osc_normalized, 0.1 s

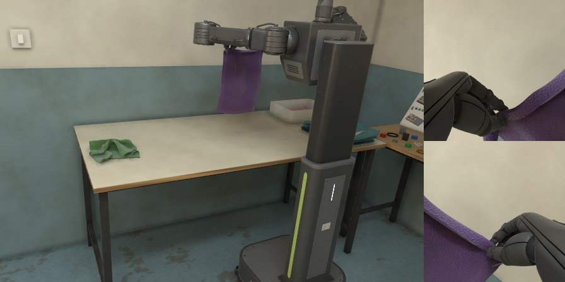R 592 -91 449, 67 1 -74, 74 1 67, 2, tips 13 47 102, 17 61 106, 3 61 105, -11 55 102, -23 57 92. L 604 101 459, 67 0 -75, -75 0 -67, 0, tips 13 -30 105, 23 -41 105, 3 -43 106, -11 -38 102, -23 -40 91. Base. Camera -1075 1063 658, 83 -44 -36, -45 -89 6

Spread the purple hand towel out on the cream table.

[0.000, 0.000, 0.000, 0.000, 0.000, 0.000, 1.00, 0.000, 0.000, 0.000, 0.000, 0.000, 0.000, 0.000, 0.000, 0.000, 0.000, 0.000, 0.000, 0.000, 0.000, 0.000, 0.000, 0.000, 0.000, 0.000, 0.000, 0.000, 1.00, 0.000, 0.000, 0.000, 0.000, 0.000, 0.000, 0.000, 0.000, 0.000, 0.000, 0.000, 0.000, 0.000, 0.000, 0.000, 0.000, 0.000, 0.000]
